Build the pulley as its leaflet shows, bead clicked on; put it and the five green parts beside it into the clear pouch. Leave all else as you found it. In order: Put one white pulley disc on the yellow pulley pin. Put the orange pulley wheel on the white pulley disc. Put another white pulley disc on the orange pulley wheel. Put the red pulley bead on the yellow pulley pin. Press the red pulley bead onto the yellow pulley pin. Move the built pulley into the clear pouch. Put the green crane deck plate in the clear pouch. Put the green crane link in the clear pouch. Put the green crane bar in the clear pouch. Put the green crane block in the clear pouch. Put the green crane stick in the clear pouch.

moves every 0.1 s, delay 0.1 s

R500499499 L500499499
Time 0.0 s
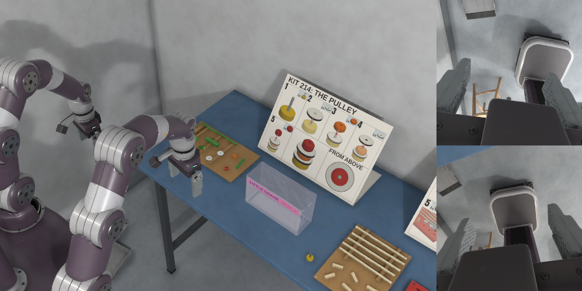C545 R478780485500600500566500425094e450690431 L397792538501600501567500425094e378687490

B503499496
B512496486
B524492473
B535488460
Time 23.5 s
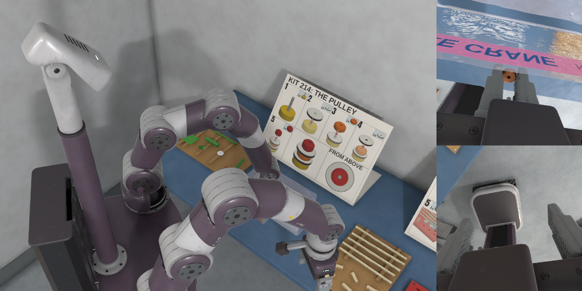C545 R560780407500600500523500403094e507681391 L541822482499600500575501434018e505705478

L540500468
L540500468
L540500468500500499500
L540500468
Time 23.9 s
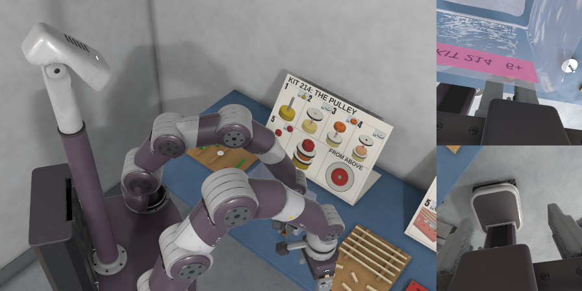C545 R560780407500600500523500403094e507681391 L559822468499600500575501434018e513713470

L537500471
L532500475
L520503483
L509506492
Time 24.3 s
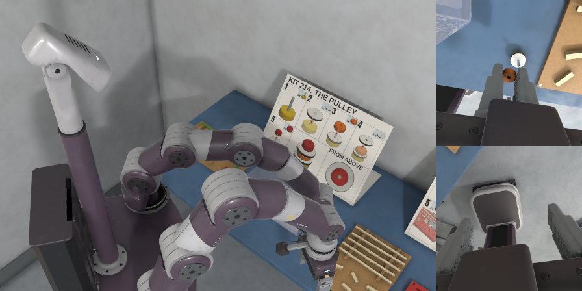C545 R560780407500600500523500403094e507681391 L573823457499600500575501434018e519721464

L503505497
hold
hold
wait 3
L499499501
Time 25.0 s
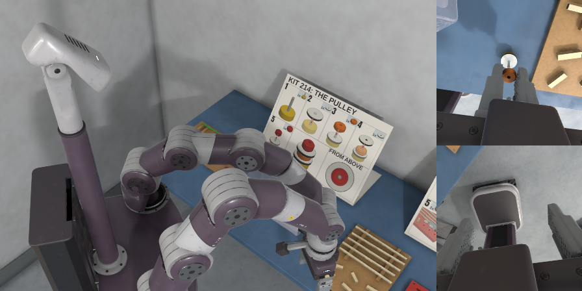C545 R560780407500600500523500403094e507681391 L573824457499600500575500434018e520723464

hold
L499499501
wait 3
L499502500
L499504500
L499505500
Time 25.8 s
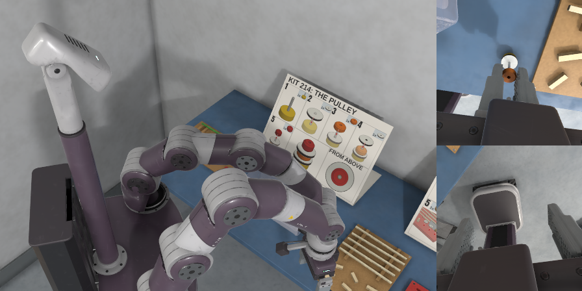C545 R560780407500600500523500403094e507681391 L573825457499600500575501434018e520724464

L499504500
L499504501
L499503501
L499503500
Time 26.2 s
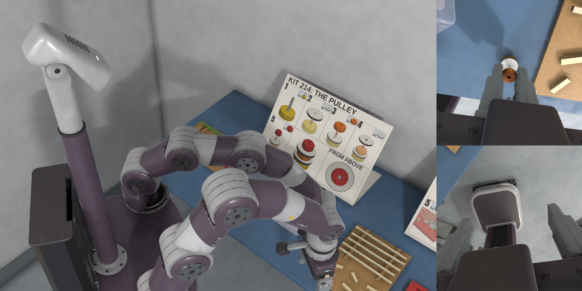C545 R560780407500600500523500403094e507681391 L573827457499600500575500434018e521725464

L499503500
L499503500
L499503500
L499504500
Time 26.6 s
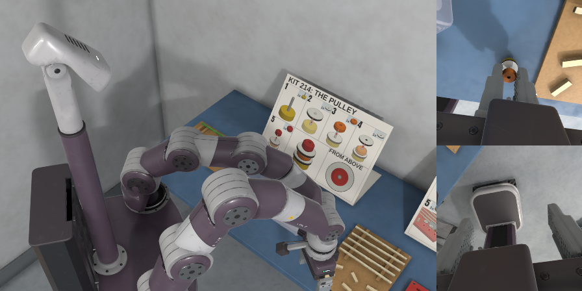C545 R560780407500600500523500403094e507681391 L573829457499600500575500434018e521726463

L499504500
L499504500
L499504500
L499503501
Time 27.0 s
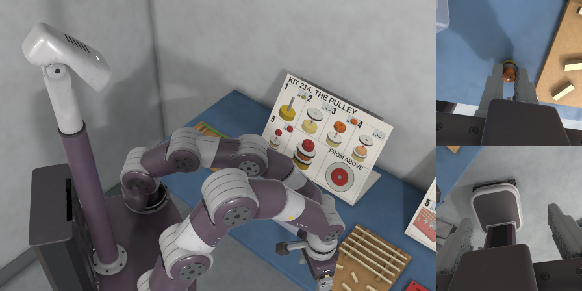C545 R560780407500600500523500403094e507681391 L573832457499600500575501434018e522728463

hold
L499500500
hold
hold
L499499500500500500510
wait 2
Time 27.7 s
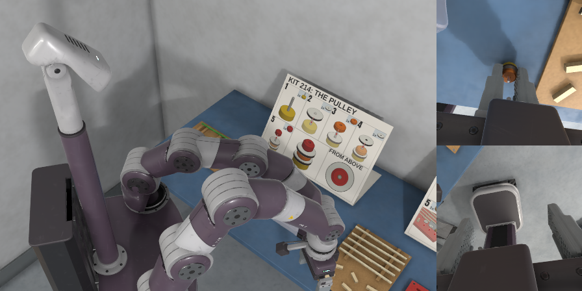C545 R560780407500600500523500403094e507681391 L573832457499600500575501434018e522729463

hold
hold
hold
hold
L499493501
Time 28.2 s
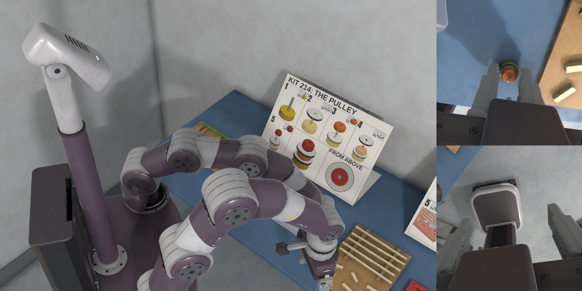C545 R560780407500600500523500403094e507681391 L573832457499600500575501434028e522729463

L498485501500500500509
L489479505
L477476510
L467479516
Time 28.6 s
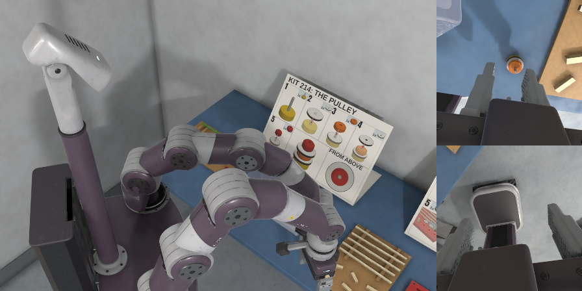C545 R560780407500600500523500403094e507681391 L569824459500600500575500434037e518719465

L459485522
L457491528
L459495532
L460498533
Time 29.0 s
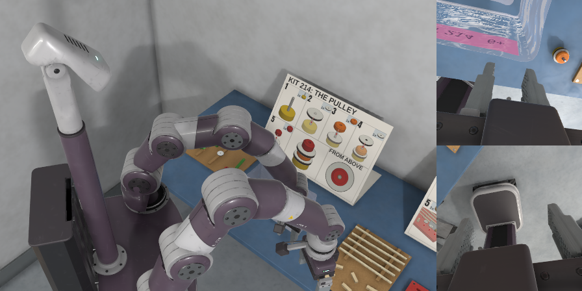C545 R560780407500600500523500403094e507681391 L551820471500600500575500434037e508707471

L460499534
L460499534
L461499534500500500500
L461499534
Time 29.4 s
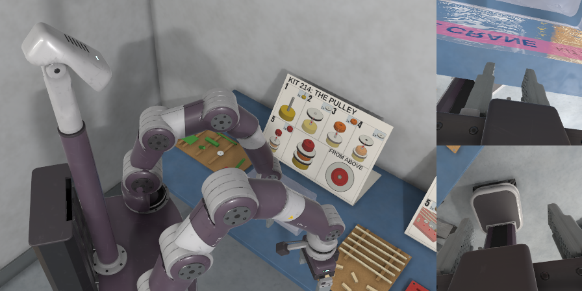C545 R560780407500600500523500403094e507681391 L534820486501600499575499434037e500702480

L461499534
L463499536
L466500538
L469500540
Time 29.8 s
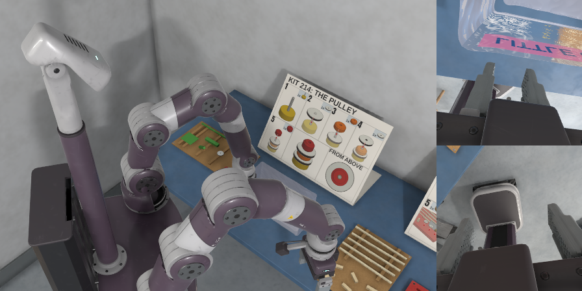C545 R560780407500600500523500403094e507681391 L518820501501600499575499434037e492698491

L472500543
L477499546
L482499548
L486500549
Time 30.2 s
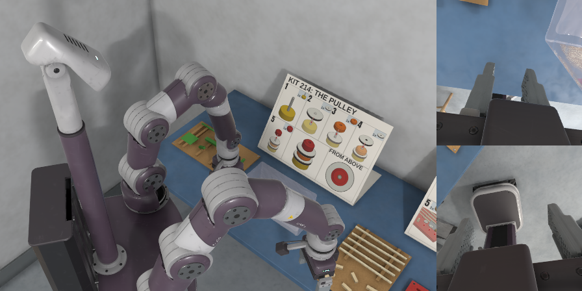C545 R560780407500600500523500403094e507681391 L508820521501600499575499434037e486699503

L490500550
L493499551
L496499551
L497500551
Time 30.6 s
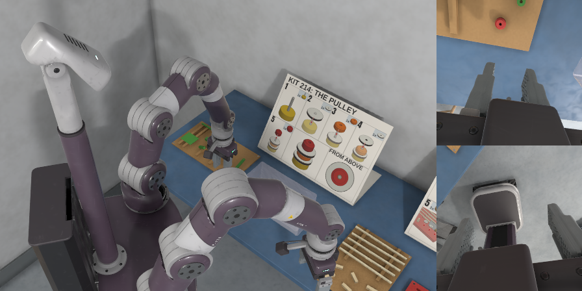C545 R560780407500600500523500403094e507681391 L505820546500600499575499434037e483703515

L497500551
L498499548
L498499543501500500500
L498502530
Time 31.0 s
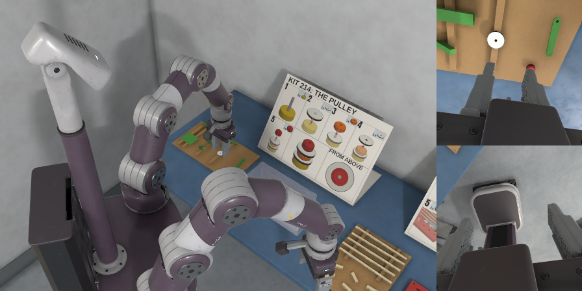C545 R560780407500600500523500403094e507681391 L504820564500600499575500434037e481710525

L499506515
L499505505
L499501501
hold
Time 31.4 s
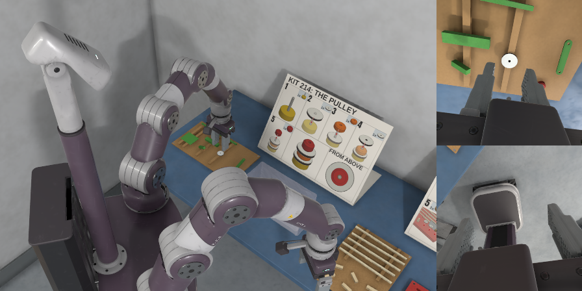C545 R560780407500600500523500403094e507681391 L503822569500600500575500434037e481713528

hold
hold
hold
L500499498
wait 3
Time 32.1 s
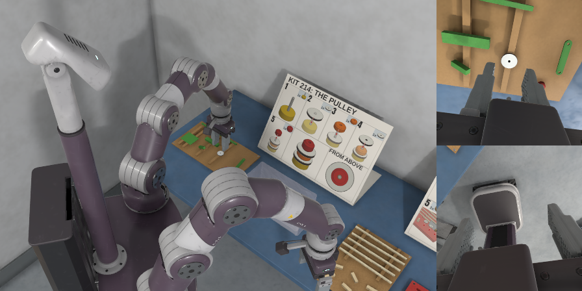C545 R560780407500600500523500403094e507681391 L503822568500600500575500434037e481713528

L499503499
L499509499
L499517500500501500500
L499522499
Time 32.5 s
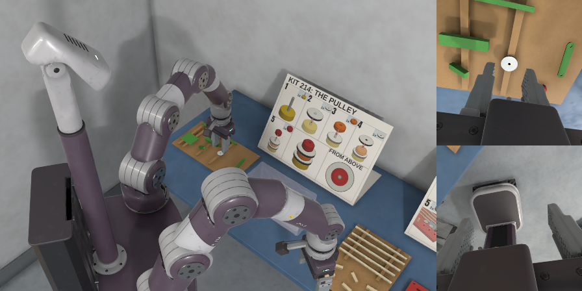C545 R560780407500600500523500403094e507681391 L503827569500600500575500433037e482716530

L500518499
L499510499
L499504499
hold
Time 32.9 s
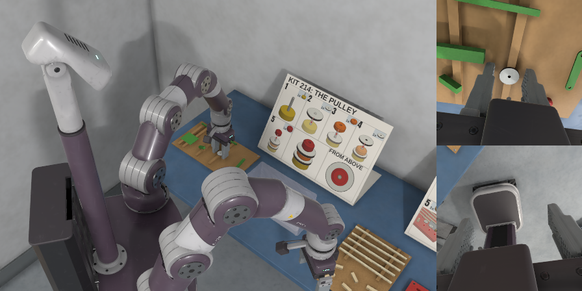C545 R560780407500600500523500403094e507681391 L503833569500600500574500433037e483720531

hold
L500498499500500500463
hold
hold
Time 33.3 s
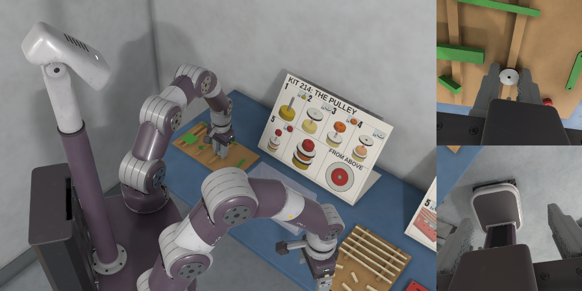C545 R560780407500600500523500403094e507681391 L503833569500600500575500433024e483720531

hold
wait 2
L499491499
L499483496
L499482484
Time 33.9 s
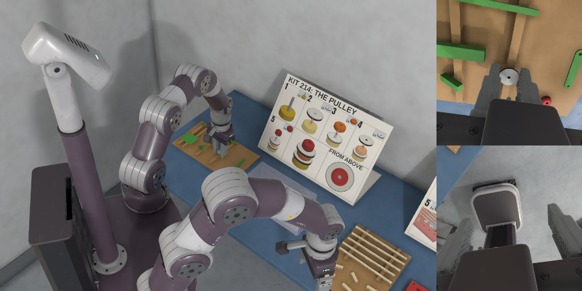C545 R560780407500600500523500403094e507681391 L503829568500600500575500433024e482717530

L499486470
L499491458
L499495451
L499496448
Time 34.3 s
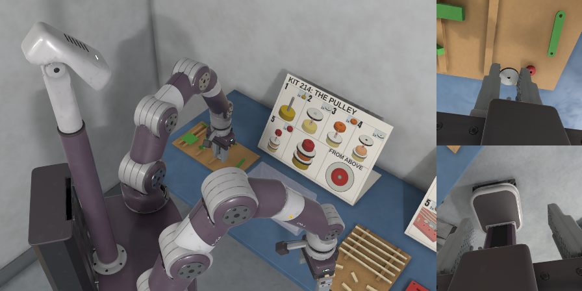C545 R560780407500600500523500403094e507681391 L504825549500600501574501433024e483709521

L499496447
L499497447
L500498447
L504498447
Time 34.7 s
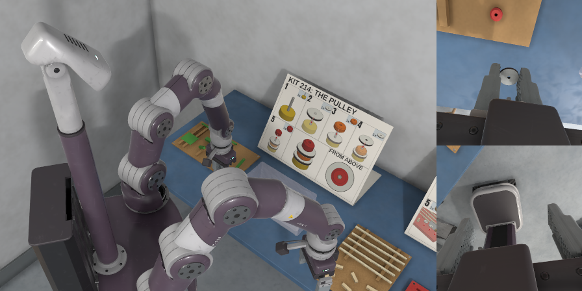C545 R560780407500600500523500403094e507681391 L504824526500600501575501433024e485703509

L508497448
L513497450
L518498451
L524499454
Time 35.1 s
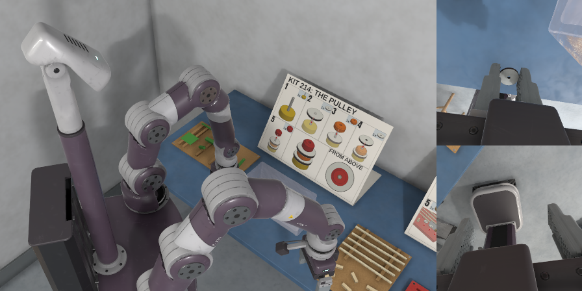C545 R560780407500600500523500403094e507681391 L510823507499600501575501433024e491700495

L528499456
L532499459
L535500462
L537500464
